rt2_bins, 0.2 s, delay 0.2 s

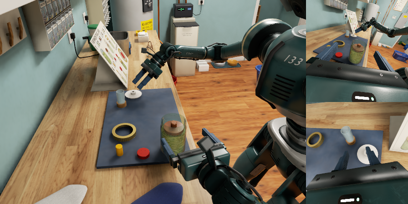R 551 -337 88, 70 29 -65, 38 -92 0, 52. L 412 150 171, 27 -96 -9, -96 -27 1, 110. Base. Camera 510 609 578, -3 -85 -53, -100 5 -2

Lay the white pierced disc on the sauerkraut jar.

0 129 123 127 128 128 126 135 128 128 128 128 128 128 0 128 128 128
